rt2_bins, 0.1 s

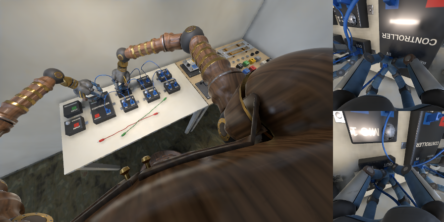R 771 37 65, 3 41 -91, 71 63 31, 4, tips 0 -9 173, 14 -7 176, -4 15 177, -10 1 174. L 771 187 65, 4 -41 -91, -74 60 -30, 6, tips 0 9 172, 16 6 174, -4 -16 174, -10 -1 171. Base. Camera 92 -29 759, 42 -22 -88, -46 -89 0

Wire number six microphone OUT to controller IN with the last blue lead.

0 128 128 128 128 128 128 255 128 128 128 128 128 128 128 128 128 128 128 128 128 129 127 128 128 128 255 128 128 128 128 128 128 128 128 128 128 128 128 128 128 128
